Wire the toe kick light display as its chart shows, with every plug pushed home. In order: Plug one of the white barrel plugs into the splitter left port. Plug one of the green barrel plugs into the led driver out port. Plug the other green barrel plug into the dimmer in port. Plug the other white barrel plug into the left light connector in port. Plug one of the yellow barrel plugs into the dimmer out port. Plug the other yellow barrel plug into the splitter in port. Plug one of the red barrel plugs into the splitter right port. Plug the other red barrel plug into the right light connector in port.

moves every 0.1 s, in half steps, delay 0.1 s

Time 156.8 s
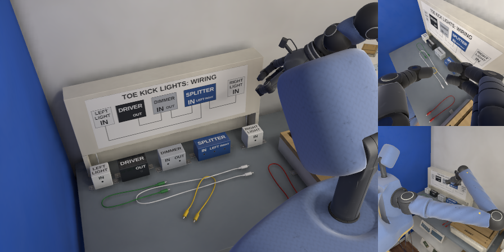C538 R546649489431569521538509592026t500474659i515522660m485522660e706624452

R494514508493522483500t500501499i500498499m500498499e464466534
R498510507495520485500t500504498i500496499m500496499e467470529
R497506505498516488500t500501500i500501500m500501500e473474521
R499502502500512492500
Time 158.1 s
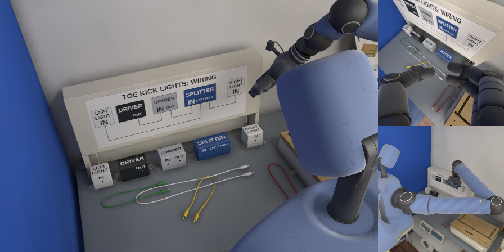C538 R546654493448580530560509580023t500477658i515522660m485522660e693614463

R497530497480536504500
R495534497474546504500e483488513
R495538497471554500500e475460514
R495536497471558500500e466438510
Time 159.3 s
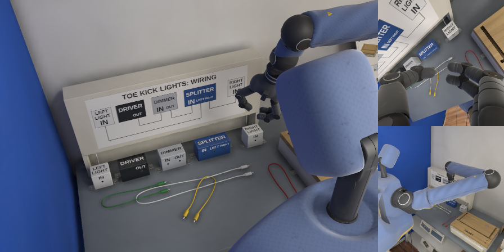C538 R544678494481593531584532456023t500477658i515522660m485522660e665579471

R497526497488564510500e470506519
R497526497491564513500e480510516
R497526497493564517500e489516514
R498524499491564519500e497520511
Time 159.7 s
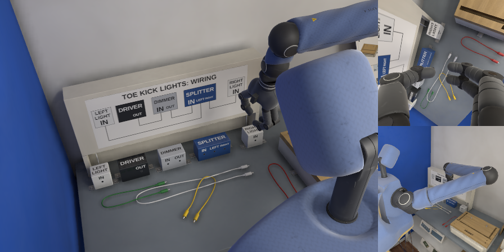C538 R544684494487594531554533423023t500477658i515522660m485522660e660580474

R499524498491562519500e501522510
R499526498491562519500e503526510
R497524497491562519500e500522508
R497524497491564519500e498520509
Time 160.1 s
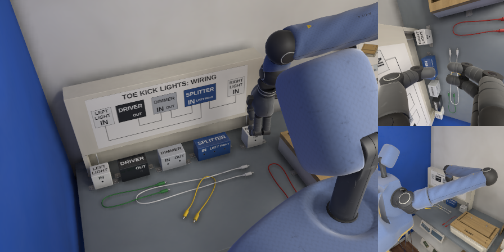C538 R544691494487594530499531405023t500477658i515522660m485522660e658584477

R498524499493564519500
R498524499494562521500
R499524496492562521500
R499524498491562519500e504522507
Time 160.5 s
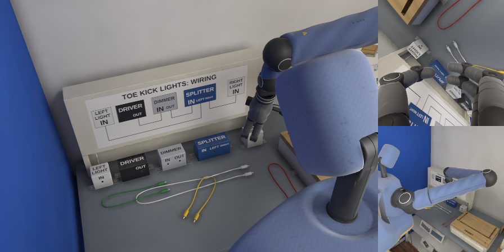C538 R544696494487594531456522413023t500477658i515522660m485522660e657587479

R499526498491564519500e500518506
R497526497491564519500e502522508
R498524499491562519500e502526508
R498524499489562518500e500524508
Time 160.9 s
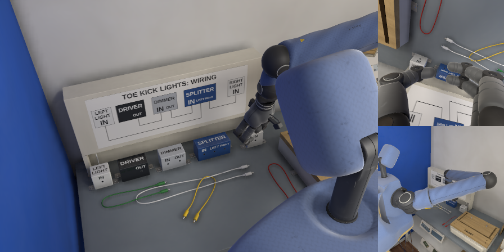C538 R544703495488595530414505449023t500477658i515522660m485522660e656592481

R498526499486562517500e500524508
R496526499486564515500e497524509
R496526501485564513500e495524510
R494526502484564511500e495524512
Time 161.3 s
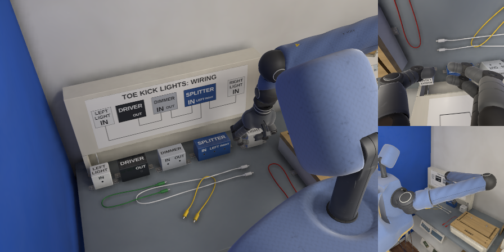C538 R543710495489596526401490496023t500477658i515522660m485522660e654596483

R494528502482562510500e491524511
R494530502481562508500e489524512
R495528504483564505500e487526512
R495530504482564503500e483528513
